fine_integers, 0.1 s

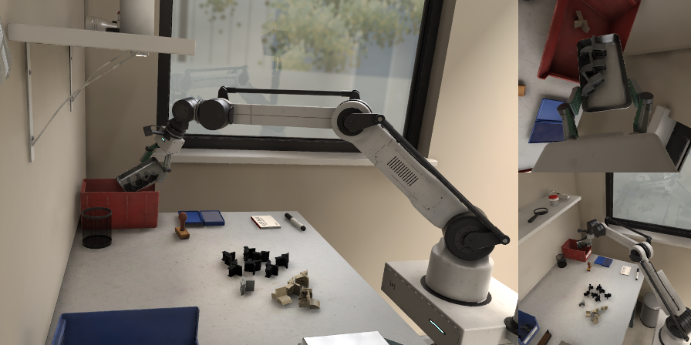R 869 -525 168, 40 -30 -87, 48 -74 47, 88. Camera 949 1014 583, -27 -93 -25, -96 26 8
86876,-52508,16757,25579,8227,4166,8775

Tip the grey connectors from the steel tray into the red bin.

87830,-52275,16200,23998,9698,2644,7896
